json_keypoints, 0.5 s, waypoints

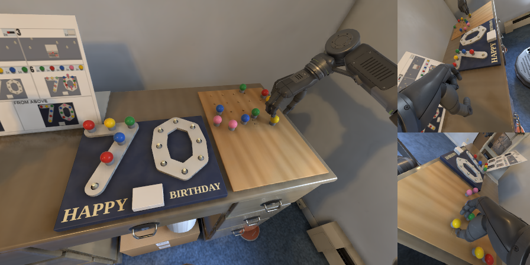R 550 -415 64, 0 0 -100, 1 100 0, 37, tips 15 21 125, 23 72 125, 7 73 125, -10 40 66, -22 39 59. L 440 342 153, 0 0 -100, -47 88 0, 32, tips 16 -15 108, 16 -79 109, 6 -44 74, -10 -40 66, -21 -39 59. Base. Head -15 33. Camera 224 -24 410, 62 -22 -75, -25 -97 8
{"right": {"points": [550.8, -415.4, 183.6, 550.1, -443.3, 63.5, 550.6, -386.6, 63.7], "thumb": [15.1, 20.8, 124.6], "index": [23.3, 72.5, 125.3], "middle": [6.6, 72.6, 125.2], "ring": [-9.9, 40.1, 65.6], "little": [-21.6, 39.4, 59.3]}, "left": {"points": [439.9, 342.4, 273.0, 428.1, 364.9, 153.0, 452.5, 319.3, 153.1], "thumb": [15.8, -14.7, 108.0], "index": [15.7, -79.1, 109.2], "middle": [6.0, -43.6, 73.8], "ring": [-9.8, -40.0, 66.1], "little": [-21.1, -39.0, 59.3]}, "base": [0.0, 0.0, 0.000], "head": [-0.264, 0.570]}

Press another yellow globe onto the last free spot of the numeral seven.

{"right": {"points": [550.9, -413.8, 169.8, 550.4, -437.1, 49.8, 550.9, -390.5, 49.8], "thumb": [15.1, 26.8, 124.6], "index": [23.3, 67.5, 125.3], "middle": [6.6, 67.6, 125.2], "ring": [-10.0, 40.1, 65.3], "little": [-21.2, 39.3, 58.7]}, "left": {"points": [439.9, 342.8, 273.0, 428.1, 365.2, 152.9, 452.4, 319.5, 153.1], "thumb": [15.9, -14.2, 108.7], "index": [15.8, -79.7, 109.1], "middle": [6.0, -43.6, 73.9], "ring": [-9.8, -40.1, 66.1], "little": [-20.8, -38.9, 59.3]}, "base": [-0.1, -0.2, 0.000], "head": [-0.263, 0.568]}
